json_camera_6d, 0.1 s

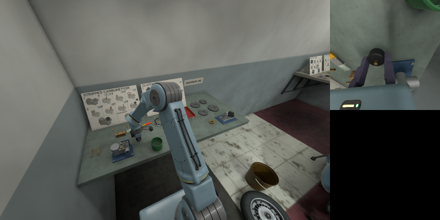R -182 206 768, 0 80 60, 44 54 -72, 36. Camera 1468, 0 -80 -60
{"arm": {"position": [-0.182, 0.206, 0.768], "rotation": [0.897, -0.266, 0.352, 0.441, 0.542, -0.715], "gripper": 0.036}}

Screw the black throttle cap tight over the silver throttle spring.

{"arm": {"position": [-0.190, 0.178, 0.736], "rotation": [0.735, -0.408, 0.542, 0.678, 0.445, -0.585], "gripper": 0.026}}
